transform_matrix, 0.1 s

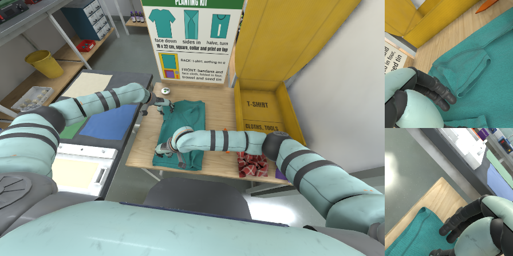R 279 159 836, 0 3 -100, 4 100 3, 20, tips 13 23 105, 18 55 105, 3 56 105. L 514 200 849, 1 -3 -100, -50 87 -3, 32, tips 12 -17 104, 17 -62 105, 4 -62 105. Base. Head 7 55. Camera 98 10 1415, 50 6 -86, 12 -99 -1
right matrix: -0.999 0.038 -0.002 0.279 0.038 0.999 0.029 0.159 0.003 0.029 -1.000 0.836; gripper: 0.020; thumb: 0.013 0.023 0.105; index: 0.018 0.055 0.105; middle: 0.003 0.056 0.105
left matrix: -0.866 -0.500 0.011 0.514 -0.500 0.866 -0.030 0.200 0.005 -0.031 -0.999 0.849; gripper: 0.032; thumb: 0.012 -0.017 0.104; index: 0.017 -0.062 0.105; middle: 0.004 -0.062 0.105
base: 0.000 0.000 0.000
head: 0.116 0.968

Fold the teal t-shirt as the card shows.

right matrix: -0.999 0.034 0.001 0.277 0.034 0.999 0.023 0.192 0.000 0.023 -1.000 0.827; gripper: 0.019
left matrix: -0.879 -0.476 0.019 0.541 -0.477 0.878 -0.039 0.197 0.002 -0.043 -0.999 0.835
